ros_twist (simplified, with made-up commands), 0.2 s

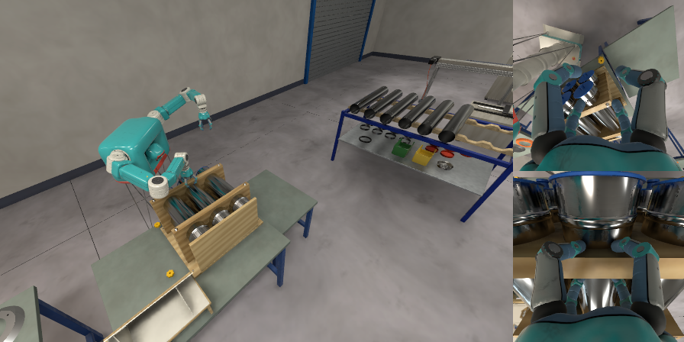R 344 -127 476, 0 0 -100, 100 1 0, 53, tips 0 -33 123, 33 0 123, 0 34 123, -34 0 123. L 416 268 691, 0 1 -100, 51 86 1, 66, tips 0 40 123, 39 0 123, 0 -40 123, -40 0 123. Base. Camera 891 -1196 1464, -6 77 -64, 100 4 -4

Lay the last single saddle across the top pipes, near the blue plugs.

right_twist: {linear: {x: 0.000, y: 0.000, z: 0.000}, angular: {x: 0.00, y: 0.00, z: 0.00}}
right_gripper: {position: 0.069}
right_thumb: {thumb_x: 0.000, thumb_y: -0.048, thumb_z: 0.000}
right_index: {index_x: 0.048, index_y: 0.000, index_z: 0.000}
right_middle: {middle_x: 0.000, middle_y: 0.044, middle_z: 0.000}
right_ring: {ring_x: -0.043, ring_y: 0.000, ring_z: 0.000}
left_twist: {linear: {x: 0.000, y: 0.000, z: 0.000}, angular: {x: 0.00, y: 0.00, z: 0.00}}
left_gripper: {position: 0.066}
left_thumb: {thumb_x: 0.000, thumb_y: 0.000, thumb_z: 0.000}
left_index: {index_x: 0.000, index_y: 0.000, index_z: 0.000}
left_middle: {middle_x: 0.000, middle_y: 0.000, middle_z: 0.000}
left_ring: {ring_x: 0.000, ring_y: 0.000, ring_z: 0.000}
cmd_vel: {linear: {x: 0.000, y: 0.000}, angular: {z: 0.00}}
